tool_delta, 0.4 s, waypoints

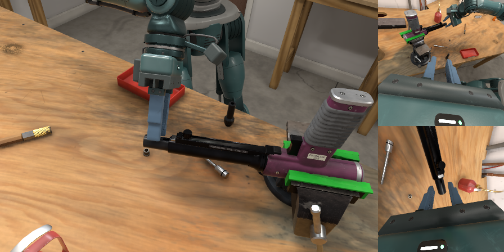R -32 364 354, -7 82 -57, -15 -57 -81, 34. L 351 194 580, -71 54 -45, -54 1 84, 24. Base. Camera 514, 4 70 71, 100 -6 0

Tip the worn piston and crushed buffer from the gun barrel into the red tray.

R499498529500499499500
